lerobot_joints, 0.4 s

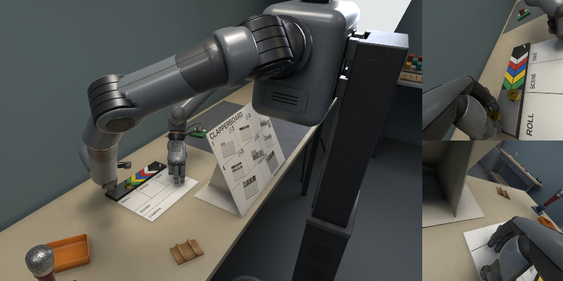R joints 57 30 -93 77 112 -43 -83, 427 -14 20, 0 0 -100, -50 87 0, 34, tips 17 21 124, 26 72 125, 6 72 124, -13 40 66. L joints 57 48 -111 69 14 8 65, 575 188 37, 0 0 -100, -65 76 0, 16, tips 17 -30 123, 25 -61 124, 6 -62 124, -14 -42 56. Torso joints 854. Base. Camera -114 779 711, 41 -77 -49, -87 -49 4
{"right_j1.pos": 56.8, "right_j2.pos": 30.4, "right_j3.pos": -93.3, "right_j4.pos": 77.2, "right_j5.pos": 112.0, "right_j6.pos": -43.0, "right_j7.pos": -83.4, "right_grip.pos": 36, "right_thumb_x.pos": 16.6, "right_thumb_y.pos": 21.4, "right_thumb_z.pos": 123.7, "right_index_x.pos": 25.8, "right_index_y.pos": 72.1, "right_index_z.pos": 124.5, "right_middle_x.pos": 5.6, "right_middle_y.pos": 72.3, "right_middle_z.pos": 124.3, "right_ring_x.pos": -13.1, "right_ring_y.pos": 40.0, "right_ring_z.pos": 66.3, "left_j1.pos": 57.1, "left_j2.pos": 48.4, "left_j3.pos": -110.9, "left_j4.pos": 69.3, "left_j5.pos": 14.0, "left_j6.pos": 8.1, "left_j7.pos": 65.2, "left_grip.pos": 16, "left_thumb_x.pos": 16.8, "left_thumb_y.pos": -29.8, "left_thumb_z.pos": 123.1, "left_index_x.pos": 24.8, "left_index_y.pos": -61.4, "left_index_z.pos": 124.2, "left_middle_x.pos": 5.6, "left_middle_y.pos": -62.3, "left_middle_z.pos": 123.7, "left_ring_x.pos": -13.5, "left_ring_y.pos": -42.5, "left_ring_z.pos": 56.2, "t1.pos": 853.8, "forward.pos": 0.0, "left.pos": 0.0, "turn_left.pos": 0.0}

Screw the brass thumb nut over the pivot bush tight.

{"right_j1.pos": 55.8, "right_j2.pos": 29.9, "right_j3.pos": -92.7, "right_j4.pos": 75.6, "right_j5.pos": 112.7, "right_j6.pos": -43.6, "right_j7.pos": -85.0, "right_grip.pos": 36, "right_thumb_x.pos": 16.7, "right_thumb_y.pos": 20.5, "right_thumb_z.pos": 124.2, "right_index_x.pos": 25.9, "right_index_y.pos": 71.6, "right_index_z.pos": 124.5, "right_middle_x.pos": 5.6, "right_middle_y.pos": 72.4, "right_middle_z.pos": 124.4, "right_ring_x.pos": -13.2, "right_ring_y.pos": 40.0, "right_ring_z.pos": 66.5, "left_j1.pos": 60.9, "left_j2.pos": 33.1, "left_j3.pos": -126.2, "left_j4.pos": 37.3, "left_j5.pos": 7.5, "left_j6.pos": 49.4, "left_j7.pos": 54.2, "left_grip.pos": 1, "left_thumb_x.pos": 18.2, "left_thumb_y.pos": -44.1, "left_thumb_z.pos": 119.1, "left_index_x.pos": 23.8, "left_index_y.pos": -54.7, "left_index_z.pos": 122.2, "left_middle_x.pos": 5.6, "left_middle_y.pos": -55.0, "left_middle_z.pos": 121.0, "left_ring_x.pos": -13.4, "left_ring_y.pos": -42.5, "left_ring_z.pos": 56.1, "t1.pos": 853.4, "forward.pos": 0.0, "left.pos": 0.0, "turn_left.pos": 0.0}
